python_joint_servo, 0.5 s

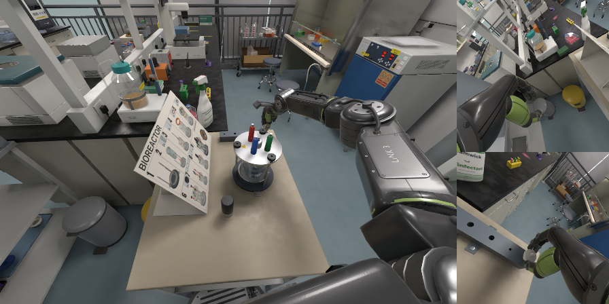R joints 90 36 -114 47 90 -39 28, 694 -373 79, -1 1 -100, 98 -17 -1, 23, tips 15 27 124, 23 65 126, 7 66 125, -9 41 57, -21 40 52. L joints 95 68 -42 102 81 -109 27, 425 386 425, 0 1 -100, -100 0 0, 32, tips 15 -23 124, 21 -71 125, 4 -70 125, -12 -71 121, -27 -72 109. Torso joints 460. Base. Head -15 46. Camera 103 -20 580, 67 -18 -72, -26 -97 0
right.servo_j([1.566, 0.631, -1.985, 0.814, 1.574, -0.677, 0.486])
right.gripper.move(0.023)
right.move_thumb(0.015, 0.027, 0.124)
right.move_index(0.023, 0.065, 0.126)
right.move_middle(0.007, 0.066, 0.125)
right.move_ring(-0.009, 0.041, 0.057)
right.move_little(-0.021, 0.040, 0.052)
left.servo_j([1.651, 1.195, -0.735, 1.783, 1.422, -1.904, 0.468])
left.gripper.move(0.032)
left.move_thumb(0.015, -0.023, 0.124)
left.move_index(0.021, -0.071, 0.125)
left.move_middle(0.004, -0.070, 0.125)
left.move_ring(-0.012, -0.071, 0.121)
left.move_little(-0.027, -0.072, 0.109)
torso.move(0.460)
base.move(0.000, 0.000, 0.000)
head.move(-0.260, 0.803)

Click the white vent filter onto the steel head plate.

right.servo_j([1.769, 0.828, -1.963, 1.185, 1.569, -0.791, 0.372])
right.gripper.move(0.008)
right.move_thumb(0.020, 0.068, 0.104)
right.move_index(0.020, 0.041, 0.116)
right.move_middle(0.005, 0.044, 0.115)
right.move_ring(-0.010, 0.043, 0.056)
left.servo_j([1.645, 1.199, -0.735, 1.787, 1.423, -1.899, 0.469])
left.move_thumb(0.016, -0.024, 0.124)
left.move_little(-0.027, -0.073, 0.109)
torso.move(0.462)
head.move(-0.257, 0.803)
